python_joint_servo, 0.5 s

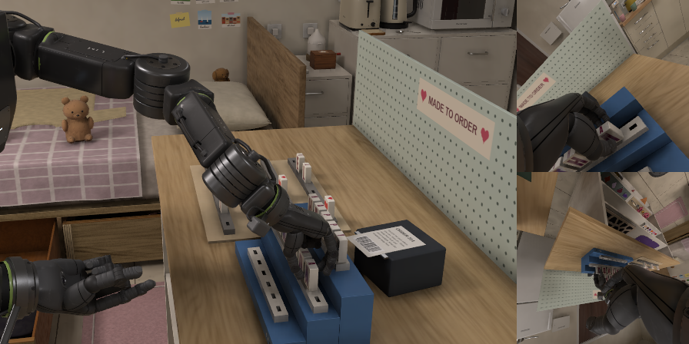R joints 32 102 -64 131 -113 -18 50, 453 -298 225, 94 22 25, 2 71 -71, 29, tips 12 11 104, 12 68 105, 5 37 62, -9 34 56, -18 33 50. L joints 81 -3 -98 58 41 -78 94, 646 -45 103, 12 4 -99, -92 -37 -13, 25, tips 12 -18 104, 20 -58 105, 5 -54 105, -8 -34 50, -18 -34 46. Torso joints 766. Base. Camera 650 -930 627, -9 92 -38, 99 10 1
right.servo_j([0.558, 1.774, -1.125, 2.283, -1.966, -0.307, 0.870])
right.gripper.move(0.029)
right.move_thumb(0.012, 0.011, 0.104)
right.move_index(0.012, 0.068, 0.105)
right.move_middle(0.005, 0.037, 0.062)
right.move_ring(-0.009, 0.034, 0.056)
right.move_little(-0.018, 0.033, 0.050)
left.servo_j([1.416, -0.052, -1.715, 1.018, 0.714, -1.354, 1.649])
left.gripper.move(0.025)
left.move_thumb(0.012, -0.018, 0.104)
left.move_index(0.020, -0.058, 0.105)
left.move_middle(0.005, -0.054, 0.105)
left.move_ring(-0.008, -0.034, 0.050)
left.move_little(-0.018, -0.034, 0.046)
torso.move(0.766)
base.move(0.000, 0.000, 0.000)

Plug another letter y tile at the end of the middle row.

right.servo_j([0.561, 1.773, -1.126, 2.285, -1.962, -0.305, 0.867])
right.move_index(0.013, 0.068, 0.105)
right.move_ring(-0.009, 0.034, 0.055)
left.servo_j([1.537, 0.097, -1.773, 1.293, 0.806, -1.422, 1.733])
left.gripper.move(0.039)
left.move_thumb(0.012, -0.015, 0.105)
left.move_index(0.020, -0.064, 0.105)
left.move_middle(0.006, -0.071, 0.105)
left.move_ring(-0.008, -0.034, 0.055)
left.move_little(-0.018, -0.033, 0.049)
